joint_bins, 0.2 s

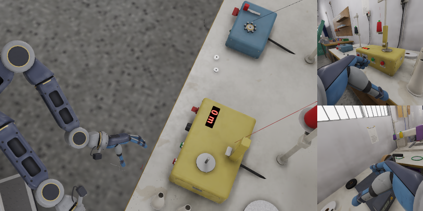R joints 109 -68 83 142 154 13 -11, 621 -276 357, 89 -30 -34, -31 -95 4, 81, tips 13 -10 103, 18 89 104, 3 90 105, -11 90 102. L joints 39 78 59 118 0 -49 -12, 770 -14 123, 39 -67 -63, -92 -34 -20, 81, tips 13 10 103, 17 -89 104, 3 -89 105, -10 -90 102. Torso joints 587. Camera 581 -409 1543, 22 35 -91, 93 -36 9

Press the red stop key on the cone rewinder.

done
